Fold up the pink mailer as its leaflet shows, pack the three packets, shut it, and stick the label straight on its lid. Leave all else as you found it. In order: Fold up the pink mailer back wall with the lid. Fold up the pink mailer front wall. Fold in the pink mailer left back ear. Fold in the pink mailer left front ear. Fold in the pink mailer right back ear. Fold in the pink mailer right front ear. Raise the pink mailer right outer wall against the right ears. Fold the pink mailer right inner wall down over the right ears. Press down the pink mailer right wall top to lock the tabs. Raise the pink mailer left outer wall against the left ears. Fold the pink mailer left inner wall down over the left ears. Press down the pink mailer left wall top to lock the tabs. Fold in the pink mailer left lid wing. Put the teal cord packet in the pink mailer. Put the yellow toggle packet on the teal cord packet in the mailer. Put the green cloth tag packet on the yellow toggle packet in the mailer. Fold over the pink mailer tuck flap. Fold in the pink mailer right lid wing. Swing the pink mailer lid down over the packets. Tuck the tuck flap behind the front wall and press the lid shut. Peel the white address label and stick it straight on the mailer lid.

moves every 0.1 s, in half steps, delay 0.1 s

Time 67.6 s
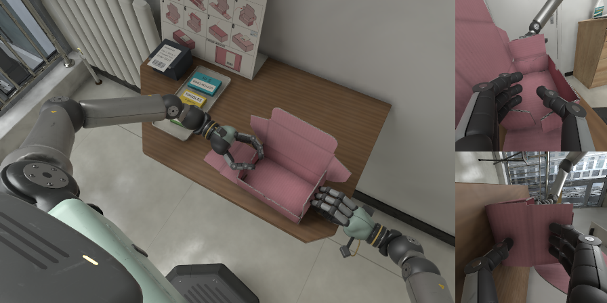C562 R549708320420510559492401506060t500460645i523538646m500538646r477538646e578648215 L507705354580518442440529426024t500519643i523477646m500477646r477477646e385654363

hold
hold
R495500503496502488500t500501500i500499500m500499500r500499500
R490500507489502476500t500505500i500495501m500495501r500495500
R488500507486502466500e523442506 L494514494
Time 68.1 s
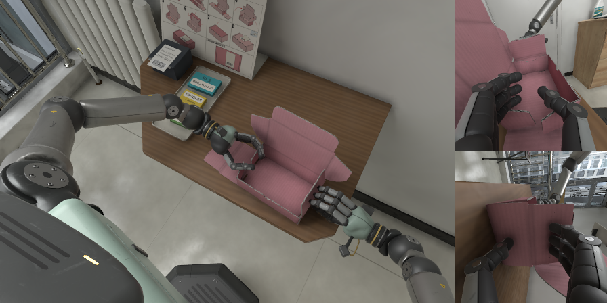C562 R548708321422519560484402509058t500461645i523538646m500537646r477537647e580644214 L507705354580518442439529426026t500520643i523476646m500476646r477476646e385654363

R483502507482502458500t500505500i500495500m500495500r500495500
R482504505479504452500t500505500i500495500m500495500r500495500
R481506506477504449500t500505500m500495500r500495500
R481510506475506445500i500495500m500496500
R483512507474508444500t500503499i500498499m500499499r500499499
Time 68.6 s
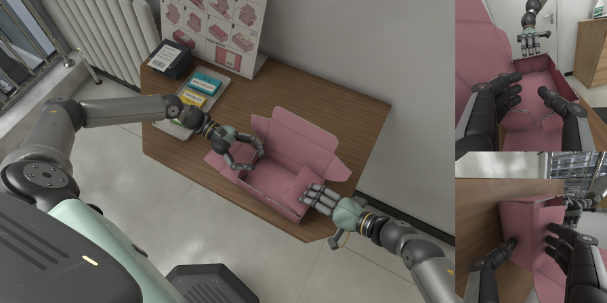C562 R545710322438556555449418526046t500467645i523535647m500531647r477530647e584630215 L507705354580518442439529426026t500520643i523476646m500476646r477476646e386654363

R484514509471508447500t500505498i500498499m500499499r500498499
R485516510467508452500t500506499i500496500m500497500r500497500e494454581
R488520511467510456500t500505499i500496500m500497500r500497500e484458602
R490522510468510458500m500497500
R491522509472508461500t500503500i500496500m500496500r500498500
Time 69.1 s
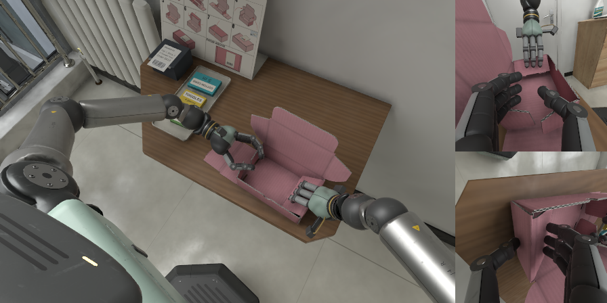C562 R542715324475589538423458548039t500473644i523533646m500529646r477527646e584617231 L506705354579518442439528426026t500520643i523476646m500476646r477476646e385654363

R491520509475508466500r500498500
R492518507478508471500t500503500
R494514506483506477500t500502500i500499500
R495508503491504487500t500501500m500499500
R496504500495502496500i500501500
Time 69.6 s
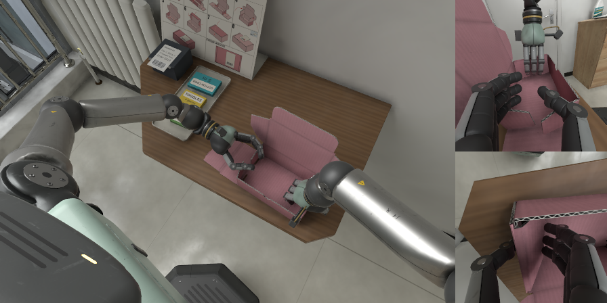C562 R542719325503598520419491558036t500473644i523530646m500527646r477525646e575613254 L506705354580518442439529426026t500520643i523476646m500476646r477476646e385654363

Rt500500501m500501500r500501500
hold
Rt500503500i500499500m500499500r500499500
R500504500500500500500t500512496i500494499m500494499r500495499
R501504497499500498500t500513496r500494499
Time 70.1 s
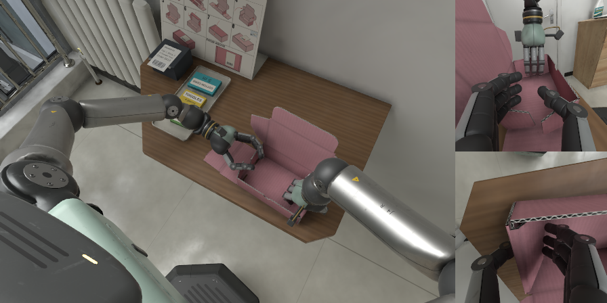C562 R542719325504598519419492558038t500472645i523530646m500527646r477525646e573612256 L506705354580518442439529426026t500520643i523476646m500476646r477476646e385654363

R501502497t500514496i500493499m500493499r500493499
R501498497t500512497i500494500m500493499r500494499
Rt500513496i500494499m500493498r500493498
R499498498t500513496i500494499m500493498r500493498
R499498498t500513496i500494499m500493499r500493499
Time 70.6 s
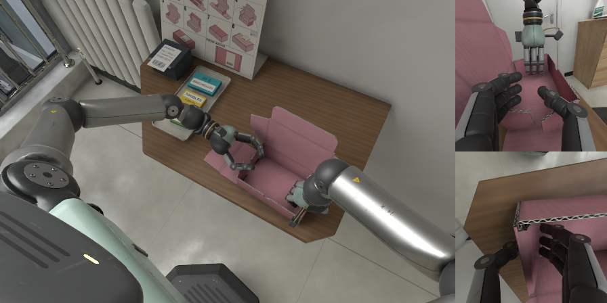C562 R543720324505598518419493558023t500480643i523523645m500521645r477519645e573612256 L506705354580518442439529426026t500520643i523476646m500476646r477476646e385654363

R499498498t500514496i500494499m500493499r500493499
R501496497t500514495i500494499m500492499r500492498
Rt500516494i500493498m500491498r500491497
R503498496t500517494i500492498m500490497r500490497
R504498495t500517493i500491498m500490497
